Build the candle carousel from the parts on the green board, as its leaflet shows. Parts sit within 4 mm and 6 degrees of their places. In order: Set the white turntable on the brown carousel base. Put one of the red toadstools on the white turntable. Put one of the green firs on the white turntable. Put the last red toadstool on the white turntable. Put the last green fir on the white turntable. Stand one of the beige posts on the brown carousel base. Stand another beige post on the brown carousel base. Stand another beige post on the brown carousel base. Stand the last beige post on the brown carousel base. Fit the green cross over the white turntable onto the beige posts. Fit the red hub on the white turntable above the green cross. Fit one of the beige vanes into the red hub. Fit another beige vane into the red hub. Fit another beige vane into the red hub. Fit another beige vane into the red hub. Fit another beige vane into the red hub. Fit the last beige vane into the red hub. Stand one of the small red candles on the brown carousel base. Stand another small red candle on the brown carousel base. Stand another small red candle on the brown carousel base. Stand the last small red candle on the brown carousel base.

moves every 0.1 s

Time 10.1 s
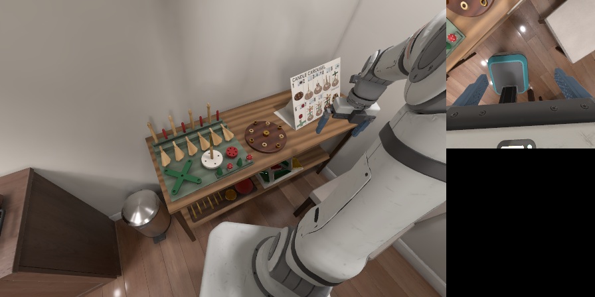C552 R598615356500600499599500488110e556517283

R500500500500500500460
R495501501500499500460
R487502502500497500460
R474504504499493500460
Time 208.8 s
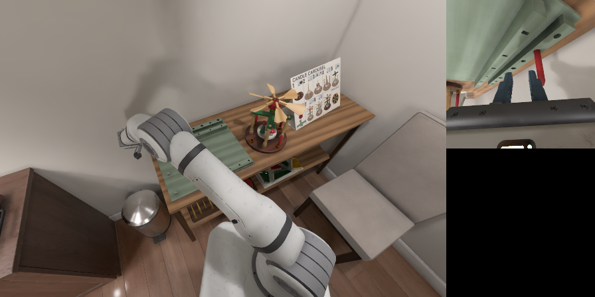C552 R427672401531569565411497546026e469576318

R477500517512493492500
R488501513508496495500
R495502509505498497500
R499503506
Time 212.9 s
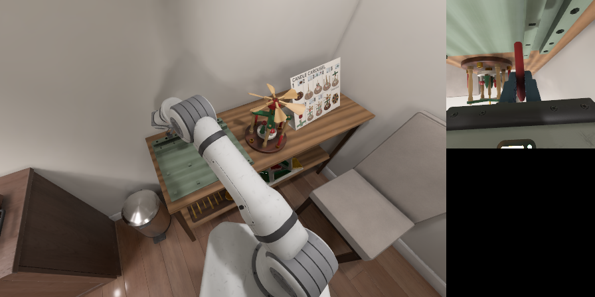C552 R475665415570557543448499585013e484577334

R566500491500522500500
R566500490500523499500
R566500491500523499500
R565501491499523500500
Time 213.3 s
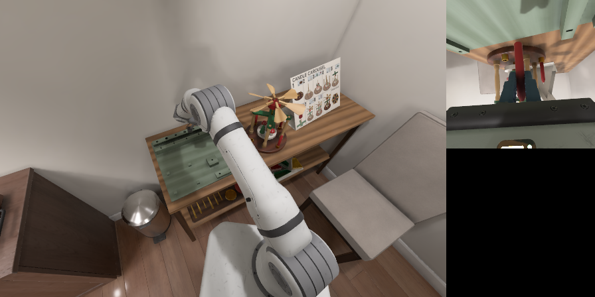C552 R506665412581557515482499598013e496574341

R564500491500523500500
R562500491500522499500
R554501492500519499500
R544502493500515500500
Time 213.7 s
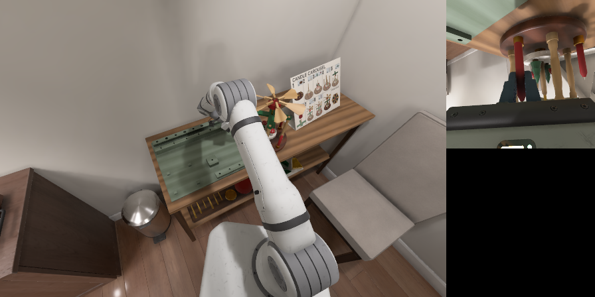C552 R532666408582557489514499599013e510574347

R531503495500511500500
R519503497500507500500
R509504499
R504504499500501500500
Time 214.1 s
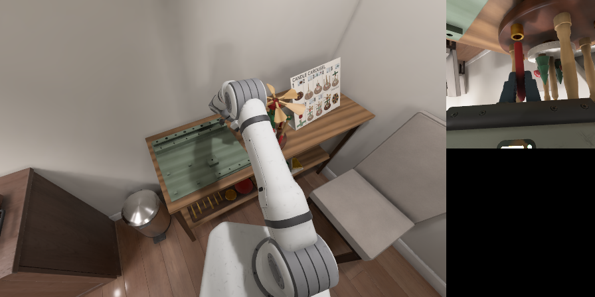C552 R541667407580557480525499597013e516575350

hold
hold
hold
hold
R500502500
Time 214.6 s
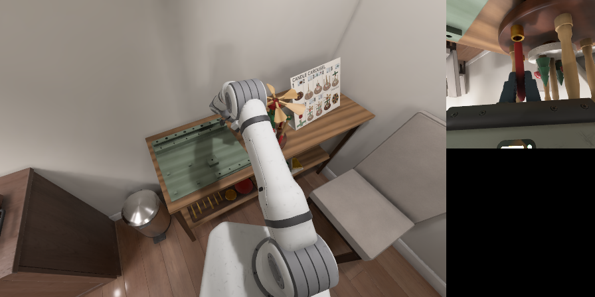C552 R542668407580557480525499597013e516576350

R500504500
R499505500
R499505500
R500505500
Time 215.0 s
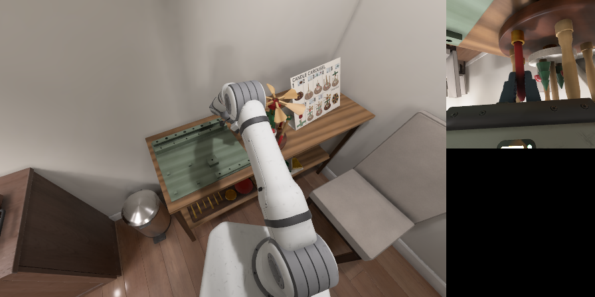C552 R541670407580557480525499597013e516577351

R500505500
R501505500
R500505500
R500505500
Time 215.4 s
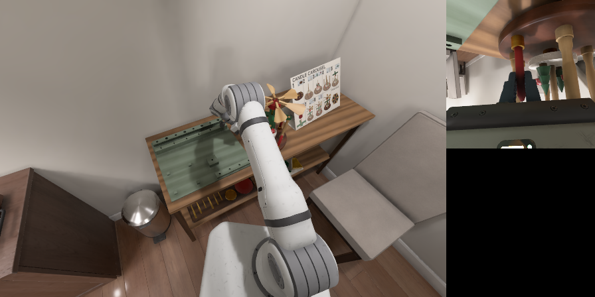C552 R541672407580557480525499597013e516579351

R501505500
R501504500
R500504500
hold
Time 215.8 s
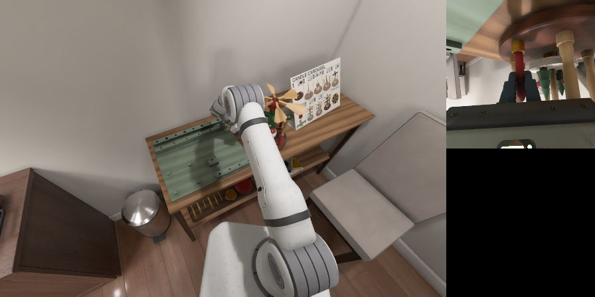C552 R541674407580557480525499597013e516580352

hold
hold
R501500500500500500510
R501500500500500500507
hold
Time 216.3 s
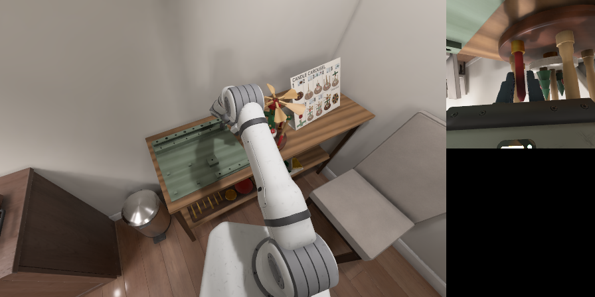C552 R542674407580557480525499597021e516580352

R500500499
R496497500500500500506
R490493502
R481486503
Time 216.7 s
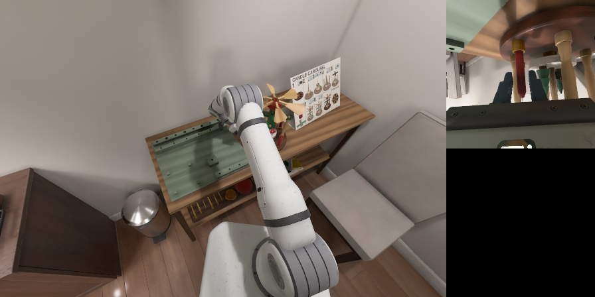C552 R539673407580557480525499597026e515580352

R471480502
R462475498
R456473492
R458475490
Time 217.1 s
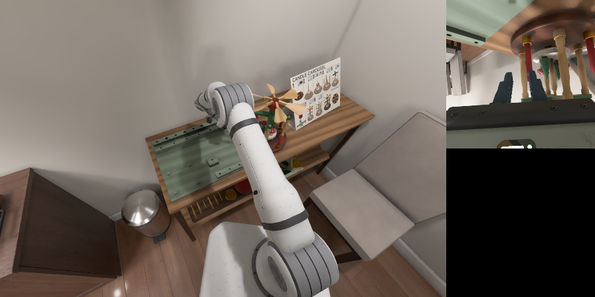C552 R522662405580557480525499597026e508577348

R464479491
R474485494
R483490496
R490494497
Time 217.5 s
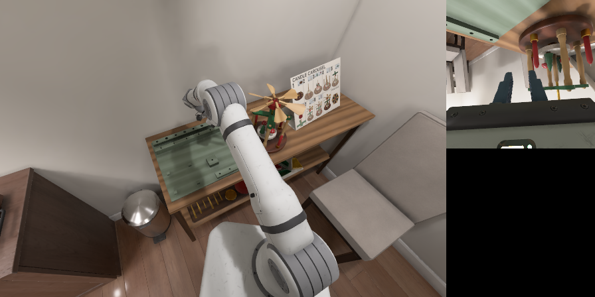C552 R512656403580557480525499597026e502575344

R495497498
R498498499
R499499500
hold
